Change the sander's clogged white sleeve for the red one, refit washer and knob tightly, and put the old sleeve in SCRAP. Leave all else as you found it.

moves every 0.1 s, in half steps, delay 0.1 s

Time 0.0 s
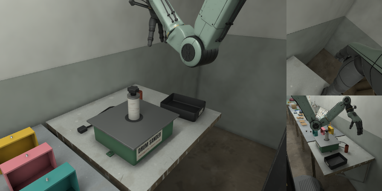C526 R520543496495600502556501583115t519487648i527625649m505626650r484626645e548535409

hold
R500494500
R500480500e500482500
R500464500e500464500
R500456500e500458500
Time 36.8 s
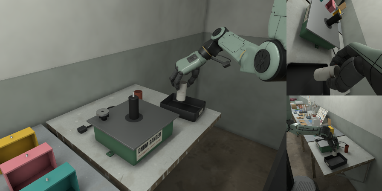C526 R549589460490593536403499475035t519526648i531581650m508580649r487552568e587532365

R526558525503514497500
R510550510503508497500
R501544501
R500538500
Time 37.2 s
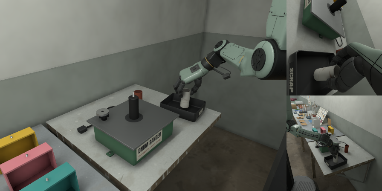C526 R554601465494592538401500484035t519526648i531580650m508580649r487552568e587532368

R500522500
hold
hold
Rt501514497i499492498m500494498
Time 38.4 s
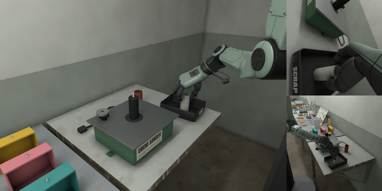C526 R554605464494592538401500484042t519523649i531584650m508583650r487552568e587532368

Rt500499500i500503500m500504500r500498505
R500496500t500501500i499503500r500497508
R500474500t500501500i499503500m500504500r500497508
R500454500r500499506
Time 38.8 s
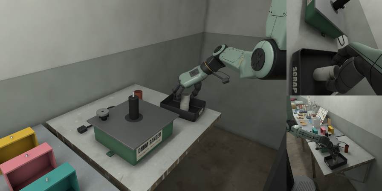C526 R554604464494592538401500484048t519522649i531589650m508588650r487549574e587532368

R493448502t500499500i500502500m500503500r500500504
R480452503500498500500
R456464508500494500500t500498500i500503500m500502500
R432474513500492500500t500499500i500502500
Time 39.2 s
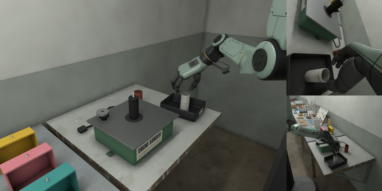C526 R551593465494592538401500483051t519521649i531591650m508591650r487548579e587532367

R415482516500492500500t500498500i500502500m500502500
R407488519500490503500
R403496517500490503500i500501500
R403500517501490501500
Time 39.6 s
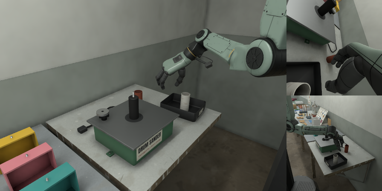C526 R532590469491592538403500477055t519519649i531593650m508593650r487548579e586532374

R403502517503490503500
R404504519503490503500
R407508519501490501500
R413510516500490503500
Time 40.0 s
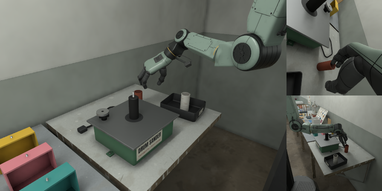C526 R510590473489592538405501470055t519519649i531593650m508594650r487548579e581531385

R432512513500492503500
R455514509
R477510503501498501500
hold
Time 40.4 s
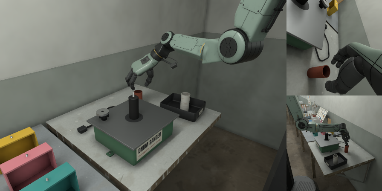C526 R497593475487592538406501465055t519519649i531593650m508594650r487548579e574528394

hold
hold
R494514497t500501500
R489530495t500502500i500498500m500498500
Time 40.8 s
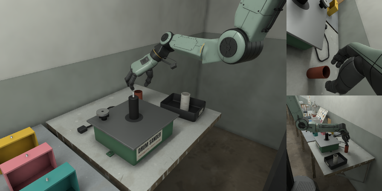C526 R496595475486591538406500465055t519519649i531593650m508594650r487548579e573528394

R491540495t500503500m500499500
R499542499t501507499i500496499m500497499r500500498
R501538499t500502500i500497500m500497500r500500501
R501532499t500502500i500498500m500498500r500500501
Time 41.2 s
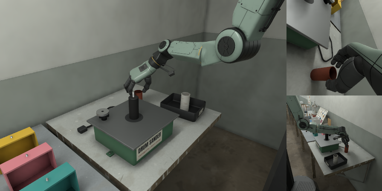C526 R495602474486592538406500465048t520524648i531590650m508591649r487548578e572528395

R500520500t500507500i500496500m500496500r500500498
Rt500500501i500499500m500499500r499500500
Rt500498500i500501500r500500501
Rt500499500i500499500m500499500
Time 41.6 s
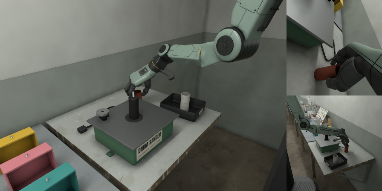C526 R495606474486591538406500465043t520526649i531588650m508588650r486548579e572528396

Rt500505500i500496500m500496500
Rt500505500
Rt500504500i500496500m500496500
Rt500501500i500499500m501500500
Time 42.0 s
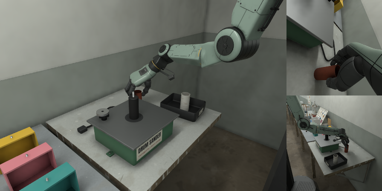C526 R495606474486591538406500465038t520528649i531585650m508585650r487548580e572528396

Rt500507498i500498499m500498499r500500498
Rt501513497i499495499m500495498r500500496
Rt501516497i499493499m499493498
R500496500t501514497r500500496
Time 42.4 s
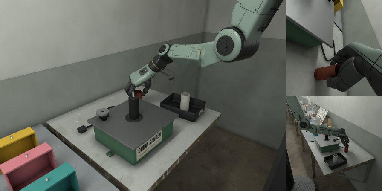C526 R495606474486591538406500465036t520530648i531585650m508585649r487549577e572528396

R501474499500496500500i499492498m500492498r500500497
R501448493500492500500r500500497
R501428476500488500500m500493498r500501497
R499418458500482500500
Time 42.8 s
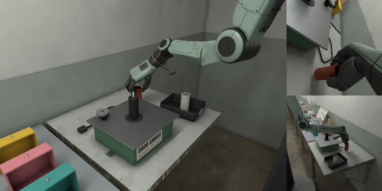C526 R495596472484591537408500460035t520530648i531584650m508584649r487549572e573528393

R499414443500480500500t501514497r500501497
R499418435500478500500
R497424431497478500500r500501497
R497426428497478500500
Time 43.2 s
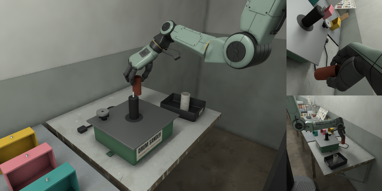C526 R495579460479591535415500447035t520530648i531584649m508584649r487550570e576530388

R499430424499478499500
R499432421499478499500r500501499
R498436418497478500500
R497438414497478500500
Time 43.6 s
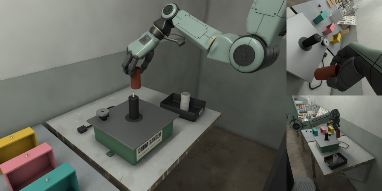C526 R494563443473591531425501434035t520530648i531584649m508584649r487551568e578531382

R497444411500478500500
R497450411499478501500
R497460411497480500500
R497476414497480500500
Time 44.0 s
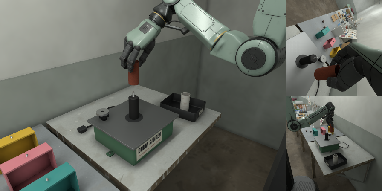C526 R494551423468591527436500423035t520530648i531584649m508584649r487551567e581532377

R497502434497482500500
R499528458499488499500
R500538480499494499500
R500538494499496501500
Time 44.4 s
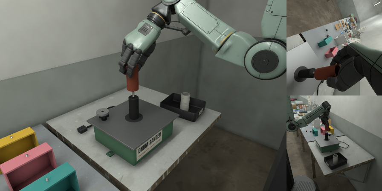C526 R493553410467591523445501417035t520530648i531584649m508584649r487551567e584532373

R500524500499498501500
hold
hold
hold
hold
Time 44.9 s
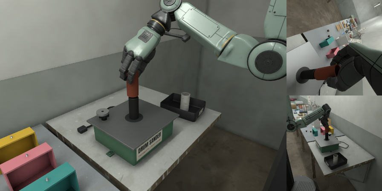C526 R493557410466591522446500416035t520530648i531584649m508584649r487551567e586532371

R500508500499500499500
R501516501496500496500
R501524501
R500528500
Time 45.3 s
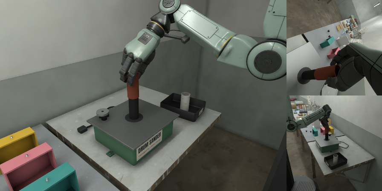C526 R494560410468592520446499416035t520530648i531584649m508584649r487551567e585532372

R501538499
R501548499
R501552499
R500552500
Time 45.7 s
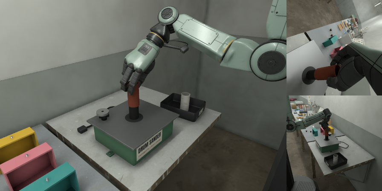C526 R494569410468592520446499416035t520530648i531584649m508584649r487551567e587532370

R500550500
R500544500
R500534500
R500524500
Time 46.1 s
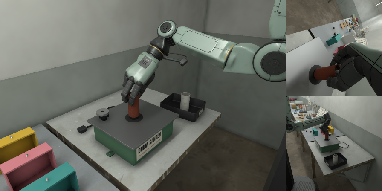C526 R494580410468593520446499416035t520530648i531584649m508584649r487551567e588532369

R500512500
Rt500514497i500494499
hold
hold
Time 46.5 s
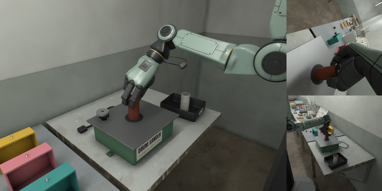C526 R494582410467592520446499416035t520530648i531584649m508584649r487551567e588532369

Rt500507498i499497499m500497499
Rt501500500i499500500m500499500
Rt500499500i500501500m500501500
hold
Rt500500499i500501500m500501500
Rt500499500i500501500m500501500
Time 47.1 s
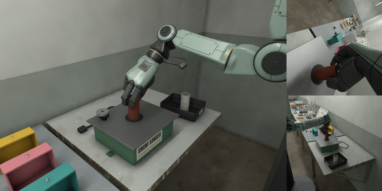C526 R494582410468592520446499416039t520527649i531585650m508585649r487551567e588532369

Rt500498500i500503500m500503500
Ri500502500
R500486500t500496500i500504500m500504500r500499502
R500462500i500502500m500502500r500499506
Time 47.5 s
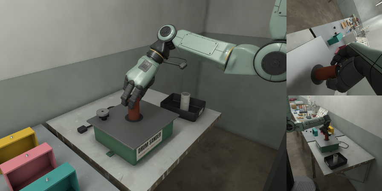C526 R494582410468592520446499416043t519526648i531588650m508588649r487551567e588532369

R496450499499502499500t500496500i500503500m500502500r500497508
R487454499497502497500r500498508
R466464498493506493500t500497500i500503500m500503500r500499506
R438474496488512486500t500497500i500503500
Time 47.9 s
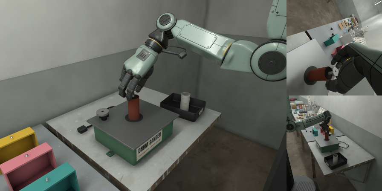C526 R492572409469593519444499417050t519521648i531591650m508591649r487548577e587532370

R415486493485516480500r500500502
R399500492483518478500
R402522492480518478500
R418546493481518479500
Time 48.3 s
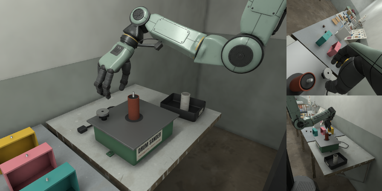C526 R473571408487599511434499425055t519519648i531593650m508593649r487548579e571530381

R446556495484516485500
R473550499488512489500
R492536500493508493500
R500516500
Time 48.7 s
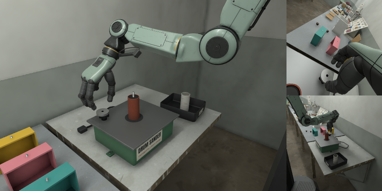C526 R463582406500600500427500432055t519519648i531594650m508593649r487548580e557526388

hold
hold
R500502500
R500510500i500499500
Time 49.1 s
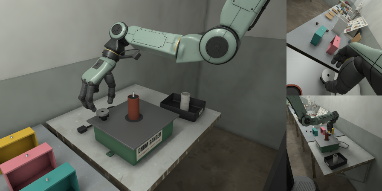C526 R463583406500600500426500433055t519519648i531594650m508593649r487548580e557526388

R500524500
R503532500t500501500i500500501
R503532500t501505500i500499500m500499500r500500499
R500524500t500501500i500499500r500500501
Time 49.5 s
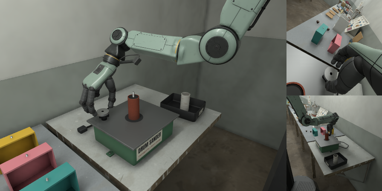C526 R463588406500600500426500433055t519519648i531593650m508593649r487548579e557526388

Rt500503500i500498500r500500501
Rt500507500i500495500m500496500r500500498
Rt500501500i500497500m500498500r500500499
Rt500503500i500495500m500495500r500500501
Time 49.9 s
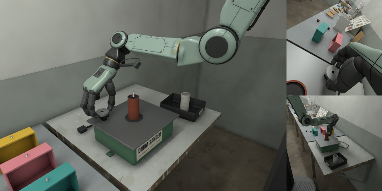C526 R463590406500600500426500433046t520525648i531589650m508590649r487548579e556526388

Rt500503500i500495500r500500501
Ri500495500m500496500
Rt500498500i499500500m500496500
Rt500505499i499497499m500499500
